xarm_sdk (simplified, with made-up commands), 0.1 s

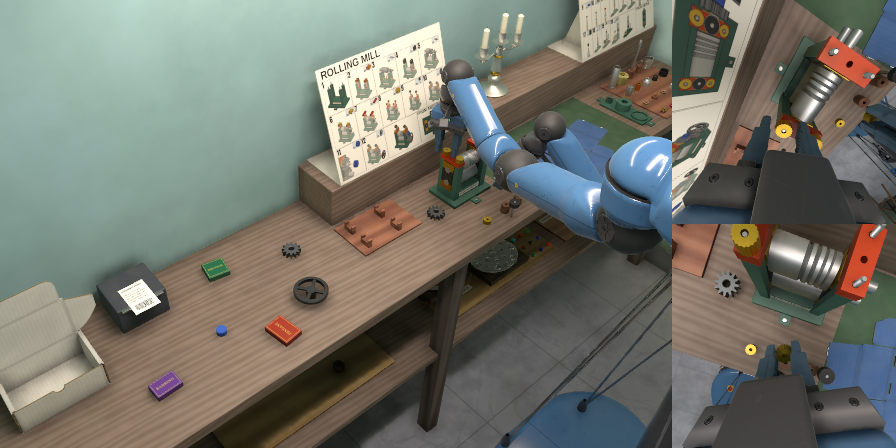R 547 -80 99, 39 11 -91, 48 -87 10, 21. L 688 -13 153, 0 0 -100, -95 -31 0, 36. Base. Camera -271 1177 1224, 57 -48 -67, -64 -77 1
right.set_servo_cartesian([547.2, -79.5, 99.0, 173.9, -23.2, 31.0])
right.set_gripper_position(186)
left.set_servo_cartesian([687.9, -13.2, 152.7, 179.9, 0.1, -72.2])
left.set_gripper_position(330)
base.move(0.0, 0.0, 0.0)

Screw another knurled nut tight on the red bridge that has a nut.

right.set_servo_cartesian([547.2, -79.6, 99.1, 173.9, -23.3, 31.0])
right.set_gripper_position(1)
left.set_servo_cartesian([687.8, -13.4, 152.4, 179.9, 0.1, -72.2])
left.set_gripper_position(396)
